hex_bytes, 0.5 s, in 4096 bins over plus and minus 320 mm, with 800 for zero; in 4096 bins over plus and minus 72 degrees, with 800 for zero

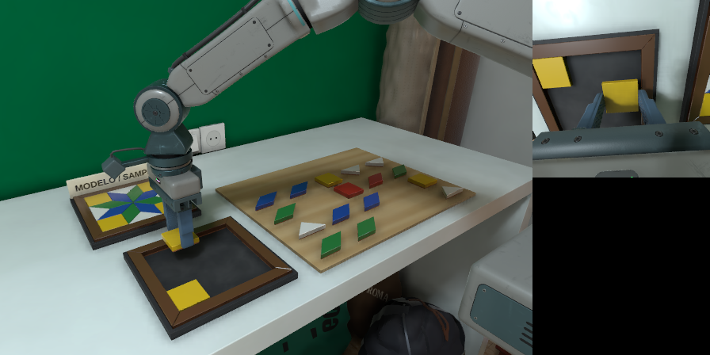R -151 362 553, 1 100 0, -58 0 82, 49. Base. Camera 418, 0 42 91, 100 0 0

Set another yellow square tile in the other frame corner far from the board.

8C283B84280080080094C800800800
